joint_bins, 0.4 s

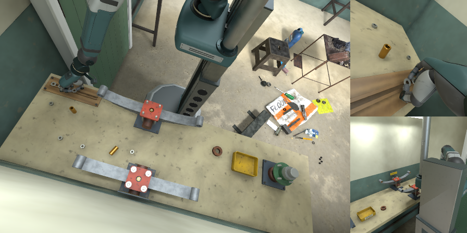R joints -38 76 81 -14 0, 545 394 15, 0 0 -100, 79 61 0, 8, tips 18 30 107, 18 63 108, 6 43 68. Torso joints 824. Base. Camera 112 741 866, -9 -41 -91, -95 -24 21

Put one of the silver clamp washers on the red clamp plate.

128 125 131 129 128 0 128 127 127 128 127 128 128 129 125 128 128 128 128
